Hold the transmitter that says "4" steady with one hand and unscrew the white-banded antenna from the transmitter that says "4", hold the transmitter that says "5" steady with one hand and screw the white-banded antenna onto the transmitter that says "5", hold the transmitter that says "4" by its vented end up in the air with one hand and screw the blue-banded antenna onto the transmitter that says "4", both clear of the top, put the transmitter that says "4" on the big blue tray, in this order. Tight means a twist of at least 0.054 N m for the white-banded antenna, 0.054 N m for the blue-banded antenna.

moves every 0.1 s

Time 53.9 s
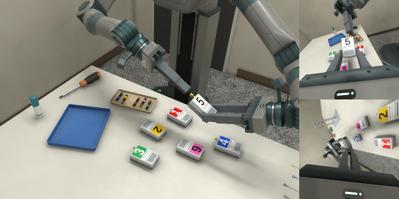C540 R529629412572545448504573568009e440613521 L542638398418538544552515584049e624623449

R500499501546529466500
R500499501546529467500
R500498501546530467500
R500498501546530466500e507507500
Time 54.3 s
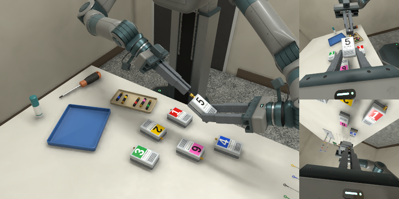C540 R529629412572545447552514584009e441614522 L542639398419538544552515584049e624623449

R500499501545530466500
R500499501545529466500
R500499501545529466500
R500499501546529466500
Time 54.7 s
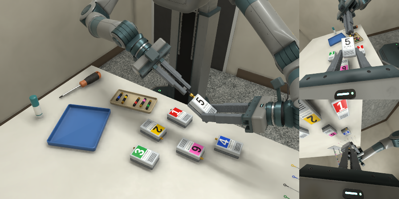C540 R528629412572545447569447549009e442617522 L542638398419538544552515584049e624623449

R500499502546530466500
R500499502546530467500
R499498502546530467500
R499498502546529466500
